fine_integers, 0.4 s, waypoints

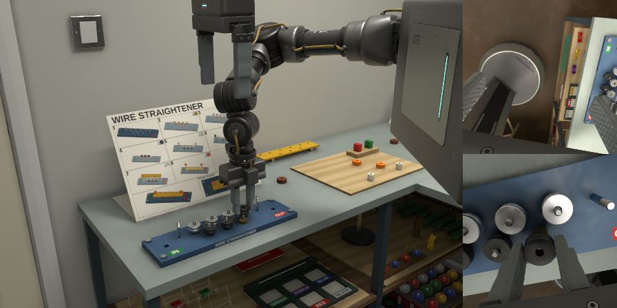R 452 -254 61, 0 0 -100, -78 -62 0, 31. L 457 107 442, 0 0 -100, 50 -87 0, 110. Base. Camera 396 734 554, 8 -94 -33, -100 -7 -3
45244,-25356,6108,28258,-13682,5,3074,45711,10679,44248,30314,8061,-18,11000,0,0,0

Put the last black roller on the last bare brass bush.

45277,-25383,3961,28210,-13842,-41,2056,45706,10627,44264,30361,8023,-26,11000,0,-2,-6
